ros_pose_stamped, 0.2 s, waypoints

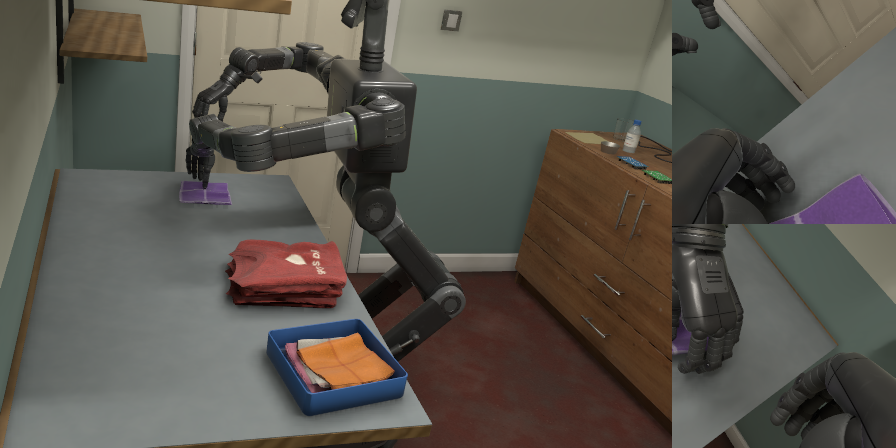R 394 -300 143, 4 3 -100, 88 47 5, 20, tips 15 29 124, 21 64 125, 4 64 125, -12 65 122, -27 66 110. L 417 -142 26, 0 -5 -100, 2 100 -5, 38, tips 15 -20 125, 21 -73 125, 4 -73 125, -13 -73 122, -28 -75 110. Base. Camera 593 1815 784, -26 -88 -40, -96 23 13
right_pose: {position: {x: 0.3937, y: -0.2998, z: 0.1433}, orientation: {x: 0.515, y: 0.857, z: 0.024, w: 0.010}}
right_gripper: {position: 0.0200}
right_thumb: {thumb_x: 0.0150, thumb_y: 0.0293, thumb_z: 0.1242}
right_index: {index_x: 0.0205, index_y: 0.0645, index_z: 0.1252}
right_middle: {middle_x: 0.0038, middle_y: 0.0642, middle_z: 0.1254}
right_ring: {ring_x: -0.0123, ring_y: 0.0650, ring_z: 0.1216}
right_little: {little_x: -0.0271, little_y: 0.0664, little_z: 0.1096}
left_pose: {position: {x: 0.4171, y: -0.1425, z: 0.0256}, orientation: {x: 0.008, y: 1.000, z: -0.024, w: 0.000}}
left_gripper: {position: 0.0379}
left_thumb: {thumb_x: 0.0148, thumb_y: -0.0199, thumb_z: 0.1245}
left_index: {index_x: 0.0212, index_y: -0.0727, index_z: 0.1252}
left_middle: {middle_x: 0.0040, middle_y: -0.0729, middle_z: 0.1251}
left_ring: {ring_x: -0.0127, ring_y: -0.0733, ring_z: 0.1219}
left_little: {little_x: -0.0279, little_y: -0.0748, little_z: 0.1095}
base: {forward: 0.0000, left: 0.0000, turn_left: 0.000}

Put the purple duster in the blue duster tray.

right_pose: {position: {x: 0.3932, y: -0.2998, z: 0.1434}, orientation: {x: 0.515, y: 0.857, z: 0.025, w: 0.010}}
right_gripper: {position: 0.0208}
right_thumb: {thumb_x: 0.0152, thumb_y: 0.0285, thumb_z: 0.1241}
right_index: {index_x: 0.0206, index_y: 0.0648, index_z: 0.1250}
right_middle: {middle_x: 0.0038, middle_y: 0.0643, middle_z: 0.1253}
right_ring: {ring_x: -0.0123, ring_y: 0.0652, ring_z: 0.1216}
right_little: {little_x: -0.0272, little_y: 0.0656, little_z: 0.1095}
left_pose: {position: {x: 0.4174, y: -0.1427, z: 0.0277}, orientation: {x: 0.008, y: 1.000, z: -0.022, w: 0.000}}
left_gripper: {position: 0.0372}
left_thumb: {thumb_x: 0.0147, thumb_y: -0.0208, thumb_z: 0.1245}
left_index: {index_x: 0.0212, index_y: -0.0728, index_z: 0.1252}
left_middle: {middle_x: 0.0041, middle_y: -0.0718, middle_z: 0.1250}
left_ring: {ring_x: -0.0127, ring_y: -0.0724, ring_z: 0.1218}
left_little: {little_x: -0.0279, little_y: -0.0759, little_z: 0.1095}
base: {forward: 0.0000, left: -0.0001, turn_left: 0.000}
